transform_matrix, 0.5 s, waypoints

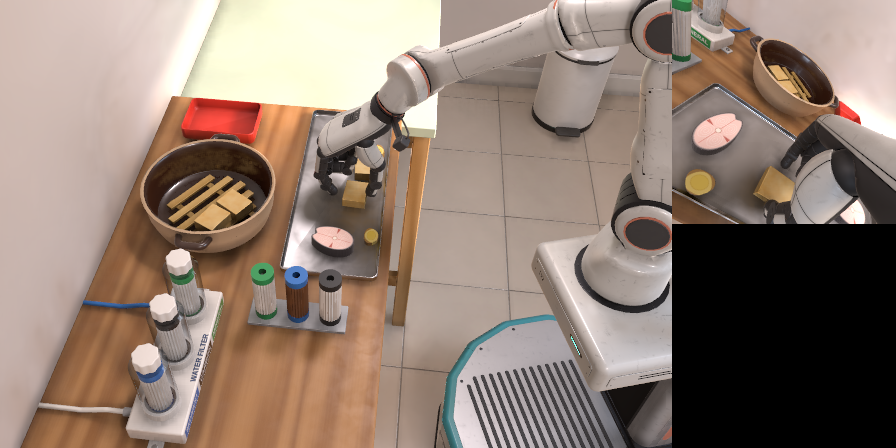R 515 -279 30, -11 3 -99, 93 -35 -12, 34, tips 21 28 176, 22 105 178, 9 61 106, -14 57 94, -30 56 85. Base. Camera 748 704 1048, -14 -65 -74, -98 19 1
matrix: 0.353 0.929 -0.114 0.515 0.936 -0.352 0.031 -0.279 -0.011 -0.118 -0.993 0.030; gripper: 0.034; thumb: 0.021 0.028 0.176; index: 0.022 0.105 0.178; middle: 0.009 0.061 0.106; ring: -0.014 0.057 0.094; little: -0.030 0.056 0.085
base: 0.000 0.000 0.000

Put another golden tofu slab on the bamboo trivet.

matrix: 0.353 0.936 0.001 0.511 0.936 -0.353 -0.007 -0.276 -0.006 0.004 -1.000 0.026; gripper: 0.028; thumb: 0.021 0.033 0.176; index: 0.021 0.101 0.178; middle: 0.009 0.061 0.105; little: -0.031 0.056 0.085
